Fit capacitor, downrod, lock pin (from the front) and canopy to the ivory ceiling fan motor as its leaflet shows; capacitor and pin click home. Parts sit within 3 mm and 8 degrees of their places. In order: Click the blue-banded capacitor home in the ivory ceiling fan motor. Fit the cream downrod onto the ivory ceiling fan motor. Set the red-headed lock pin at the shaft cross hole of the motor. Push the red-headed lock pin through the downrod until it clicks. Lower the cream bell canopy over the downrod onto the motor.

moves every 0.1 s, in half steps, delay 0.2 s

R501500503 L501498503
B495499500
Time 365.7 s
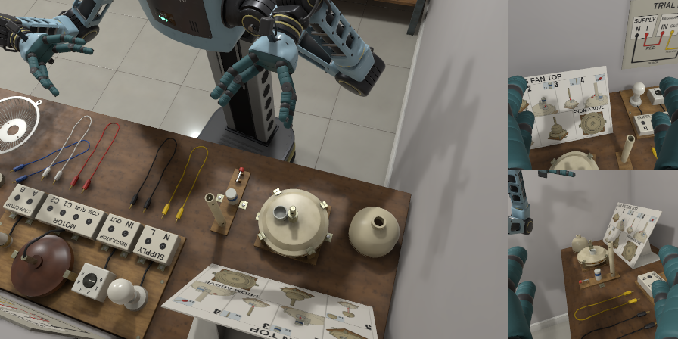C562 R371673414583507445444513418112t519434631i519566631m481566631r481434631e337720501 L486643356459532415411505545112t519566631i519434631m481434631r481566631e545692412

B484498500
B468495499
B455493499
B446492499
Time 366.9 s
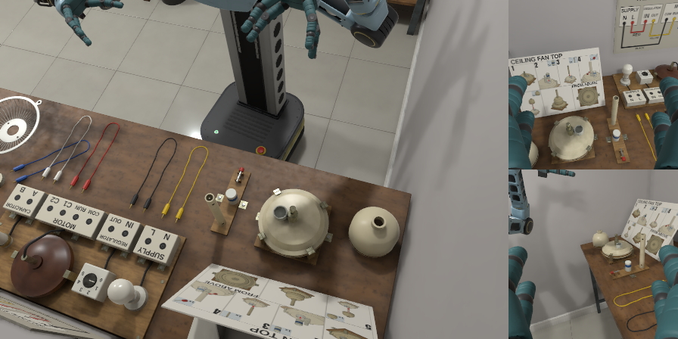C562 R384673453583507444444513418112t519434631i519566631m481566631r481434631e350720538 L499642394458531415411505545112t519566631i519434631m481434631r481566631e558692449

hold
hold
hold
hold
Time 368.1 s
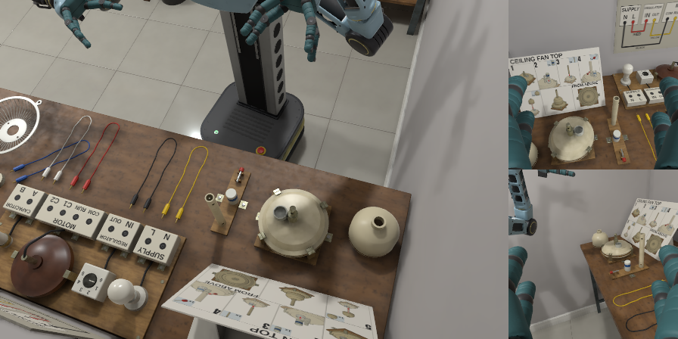C562 R383673452583507444444513418112t519434631i519566631m481566631r481434631e350720538 L498643392458532415411505545112t519566631i519434631m481434631r481566631e555694446

L488522499507496497500
L476548493513490494500t500489500i500511500m500511500r500489500
L466576487520486492500t500489500i500511500m500511500r500489500
L454596482527482489500t500489500i500511500m500511500r500489500
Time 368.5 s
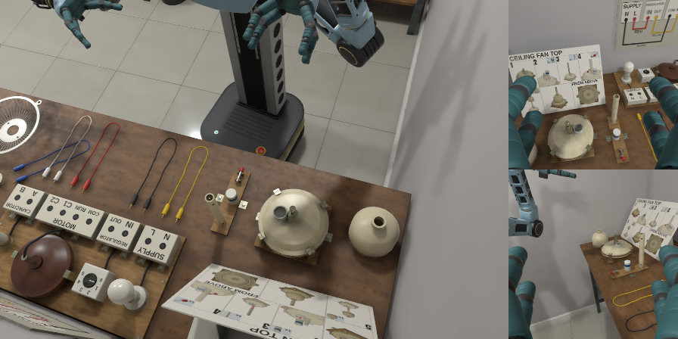C562 R383673451583507444444513418112t519434631i519566631m481566631r481434631e350720538 L497645392460534415410505544096t519555631i519444631m481444631r481556631e549697440

L448608480531480489500t500489500i500511500m500511500r500489500
L447612479533480491500t500489500i500511500m500511500r500489500
L445612478533480491500t500489500i500511500m500511500r500489500
L447608479532480492500t500489500i500511500m500511500r500489500
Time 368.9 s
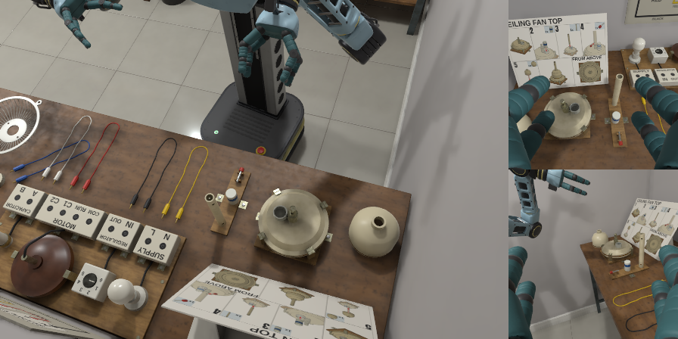C562 R383673451583507444444513418112t519434631i519566631m481566631r481434631e350720538 L489662388472549418406503534071t519543631i519455631m481455631r481545631e550696441

L450602481531482494500t500495500i500511500m500511500r500489500
L459598482529482496500t500495500i500505500m500505500r500495500
L460600481531480497500t500496500i500505500m500505500r500495500
L455606477531480497500t500495499i500506499m500506499r500494499
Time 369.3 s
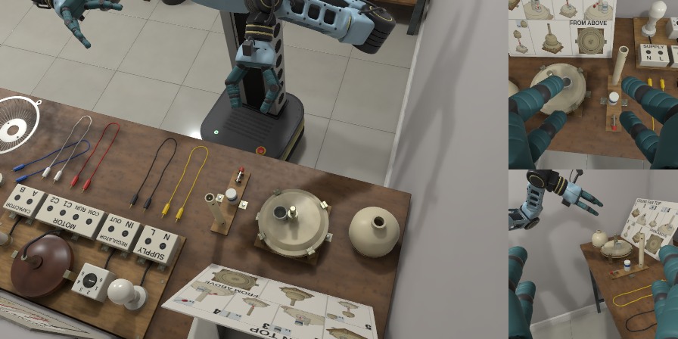C562 R383673452583507444444513418112t519434631i519566631m481566631r481434631e350720538 L480682384484565426403503523048t519532631i519468632m481468632r481532632e554685440

L446610476531480497500t500489497i500516496m500516496r500484496
L445612478531480497500t500500499i500501500m500501500r500499500
L448610477530480498500t500503500
L452610478529482500500
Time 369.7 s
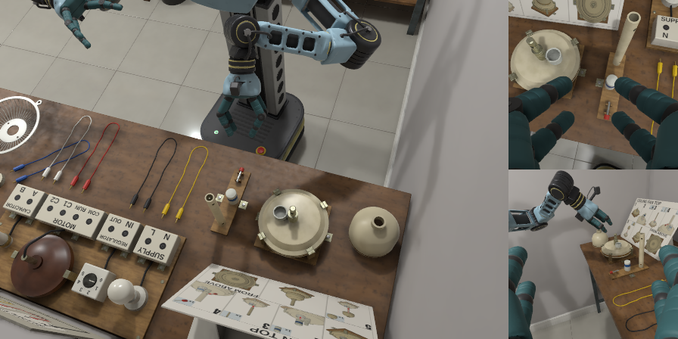C562 R383673451583507444444513418112t519434631i519566631m481566631r481434631e350720538 L473701380494578438401501511031t519524630i519477630m481477630r481523630e545689432

L455610477529482500500t500502501
L459608475526484501500
L462602475523484501500
L469592475518488502500
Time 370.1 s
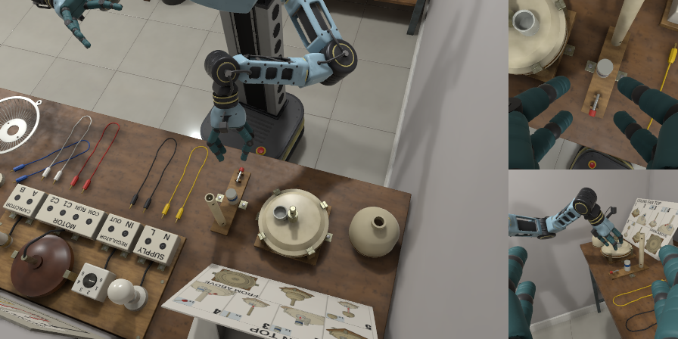C562 R383673452583507444444513418112t519434631i519566631m481566631r481434631e350720539 L465721375501588453400501500041t519529631i519472631m481472631r481528631e532700428

L480574479512490503500
L490552486506494502500
L497528493
hold
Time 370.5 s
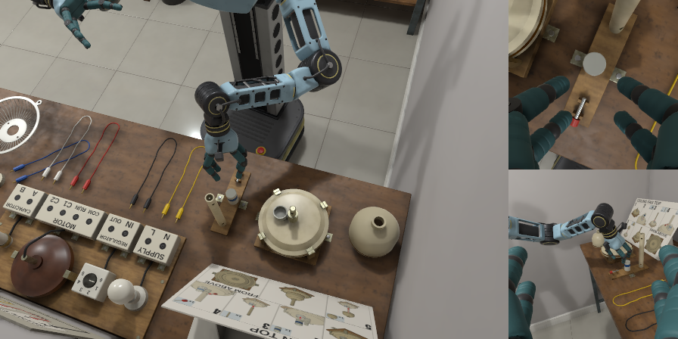C562 R383673451583507444444513418112t519434631i519566631m481566631r481434631e350720539 L460736371503593463400501493041t519528631i519472631m481472631r481528631e523706427

hold
L502500501
hold
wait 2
L502498501
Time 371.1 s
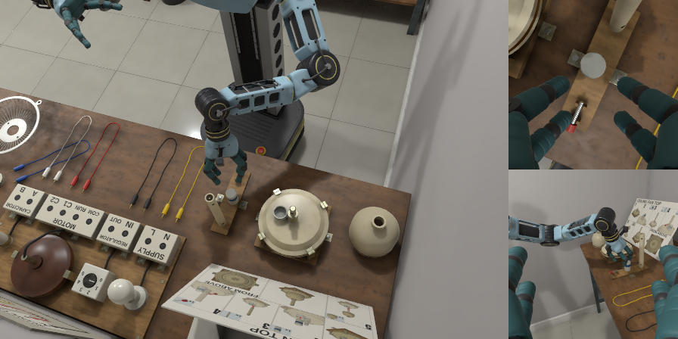C562 R383673452583507444444513418112t519434631i519566631m481566631r481434631e350720539 L459739370503593464400500492041t519528631i519472631m481472631r481528631e522707428

L502496501
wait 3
L502514497
L503530492502500501500
L503546485
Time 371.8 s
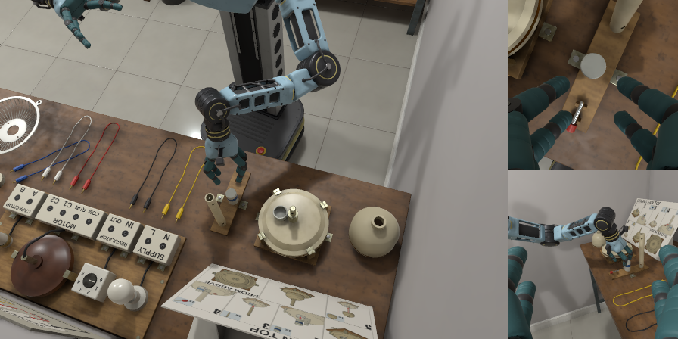C562 R383673452583507444444513418112t519434631i519566631m481566631r481434631e350720539 L459739370503593464400500492041t519528631i519472631m481472631r481528631e522707427

L502550482
L502548482
L502540487
L502524494
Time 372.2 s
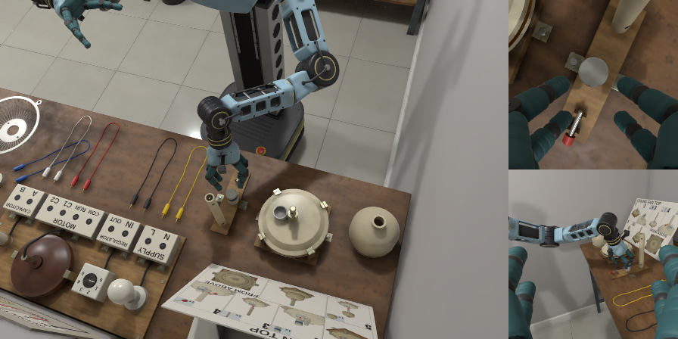C562 R383673452583507444444513418112t519434631i519566631m481566631r481434631e350720539 L460745368503593465400500492041t519528631i519472631m481472631r481528631e521708428

L501510498
hold
hold
Lt500495500i500506500m500506500r500494500
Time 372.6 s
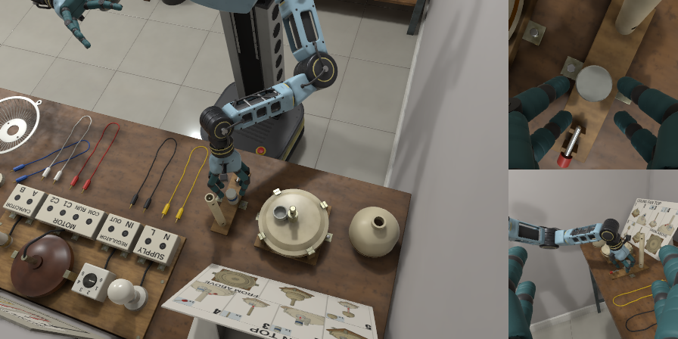C562 R383673452583507444444513418112t519434631i519566631m481566631r481434631e350720539 L460751366503593465400500492041t519528631i519472631m481472631r481528631e521710429

hold
Lt500495500
Lt500495500i500506500m500506500r500494500
Lt500495500i500506500m500506500r500494500
Lt500495500i500506500m500506500r500494500
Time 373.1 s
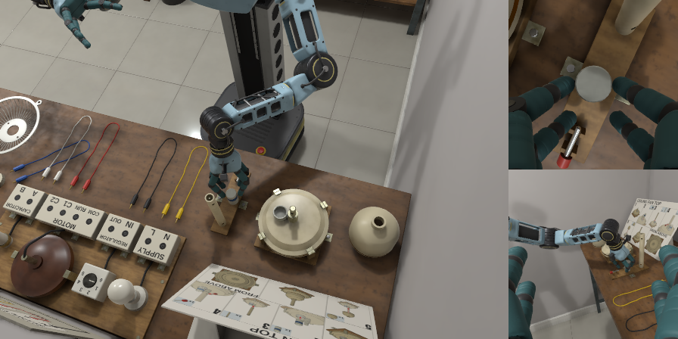C562 R383673452583507444444513418112t519434631i519566631m481566631r481434631e350720539 L460751366503593464400500492031t519524631i519477631m481477631r481523631e521710429

Lt500501500i500501500m500506500r500494500
Lt500501500m500506500r500494500
Lm500506500r500494500
Li500501499m500506500r500494500
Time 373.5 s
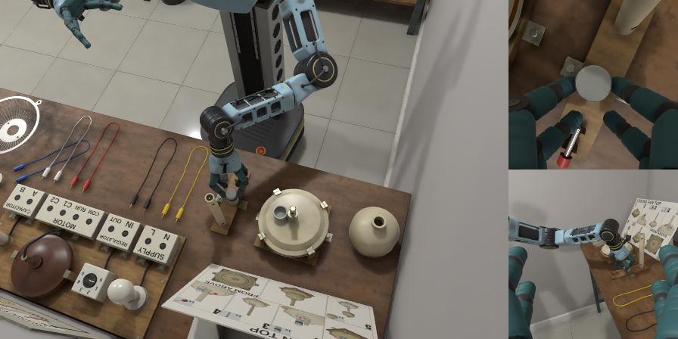C562 R383673452583507444444513418112t519434631i519566631m481566631r481434631e350720539 L460751366503593464400500492026t519521632i519479632m481483631r481517631e521710429

Lm500506500r500494500
Lm500506500r500494500
Lm500506500r500494500
Lt500494498i500509497m500507496r500493496
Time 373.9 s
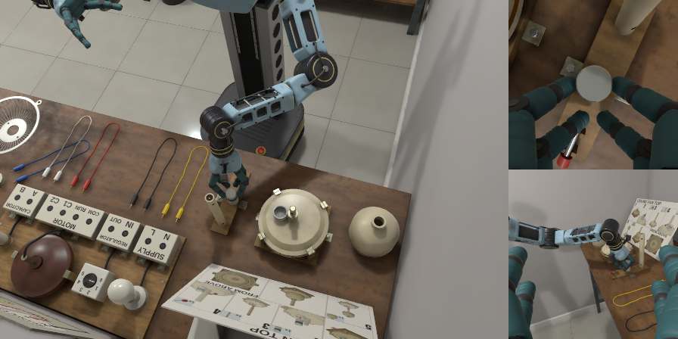C562 R383673452583507444444513418112t519434631i519566631m481566631r481434631e350720539 L460751366503593464400500492028t519523632i519479632m481490631r481510631e521710429

Lt500483494i500524490m500521488r500479488
Lt500474488i500536480m500532476r500468476
L501496503t500473487i500539477m500534473r500466473
L501482503
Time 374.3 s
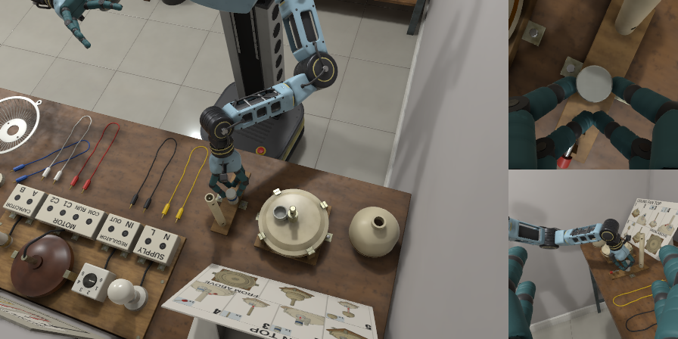C562 R383673452583507444444513418112t519434631i519566631m481566631r481434631e350720539 L460751366503593464400500492024t519521631i519480631m481494630r481506630e521710429

L503464499i500539476m500533474r500467474
L512444493500496500500
L525432488500490500500
L542428477500484500500
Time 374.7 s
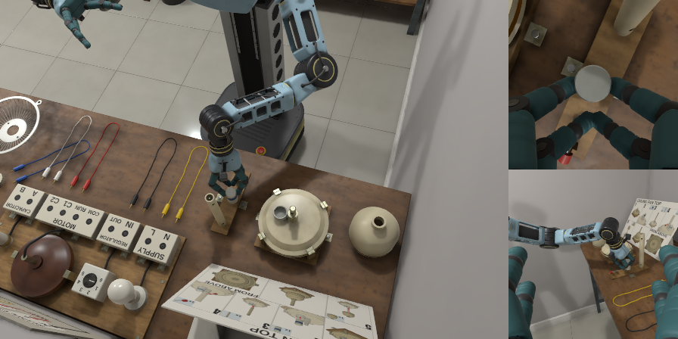C562 R383673452583507444444513418112t519434631i519566631m481566631r481434631e350720539 L460748366503593464400500492022t519519630i519481631m481495630r481505630e521709429

L554430469500478500500e514468483
L570436460500470500500
L579442454500466500500
L585446448500464500500
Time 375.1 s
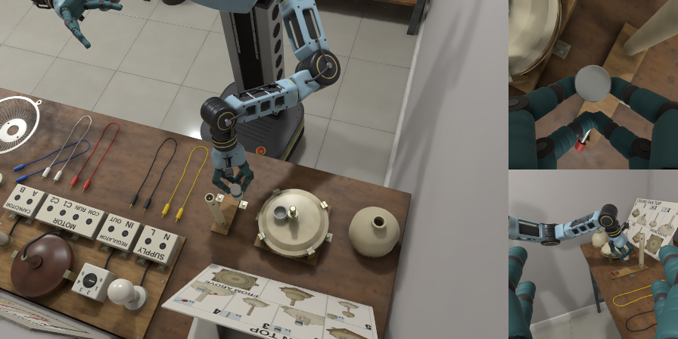C562 R383673452583507444444513418112t519434631i519566631m481566631r481434631e350720539 L466737362505593465401500484022t519519630i519481631m481495630r481505630e522705426

L586454449498464499500
L580464452498466499500
L570480460498470499500
L550498471498478499500
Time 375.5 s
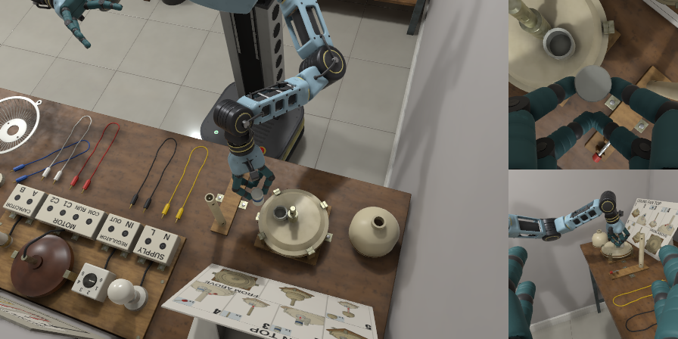C562 R383673452583507444444513418112t519434631i519566631m481566631r481434631e350720538 L480727354512594467407499464022t519519630i519481631m481495630r481505630e525700424

L533512483499486497500
L516512494
hold
L502500501
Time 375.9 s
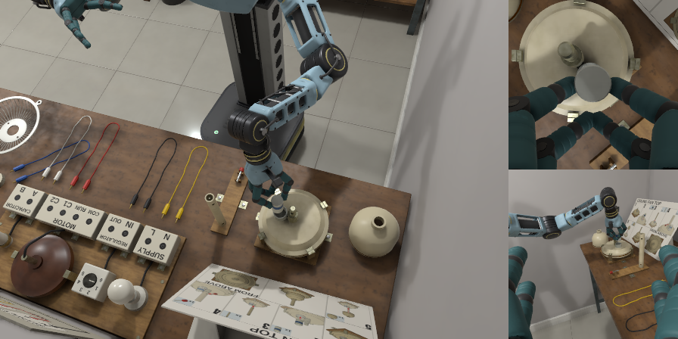C562 R383673451583507444444513418112t519434631i519566631m481566631r481434631e350720538 L490726348517593469413500450022t519519630i519481631m481495630r481505630e525698423

hold
hold
L499510502
L498522503
L498530503502498501500
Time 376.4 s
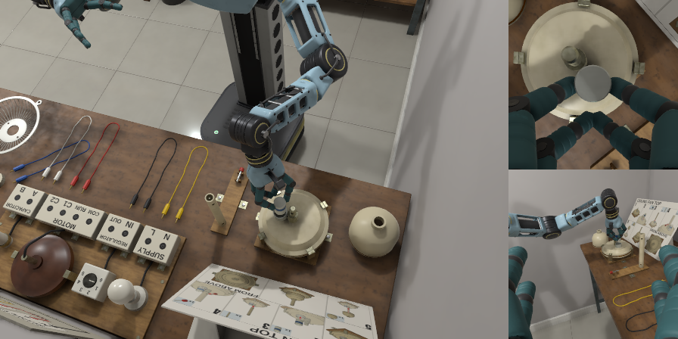C562 R383673452583507444444513418112t519434631i519566631m481566631r481434631e350720538 L491727348518593469414500449022t519519630i519481631m481495630r481505630e525698423

L498530503
L499528502e502504504
L501526503
L501528503t500476489
